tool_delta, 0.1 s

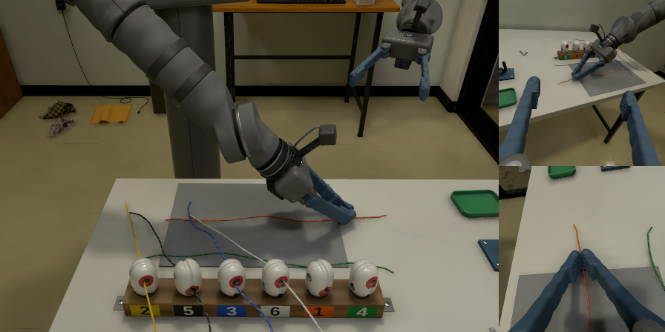R 166 502 571, 72 69 5, 6 0 -100, 0. L 276 359 795, -46 27 -84, -88 0 48, 124. Camera 520, 0 57 82, 100 0 0

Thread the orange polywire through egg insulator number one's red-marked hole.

R501500499 L500500500
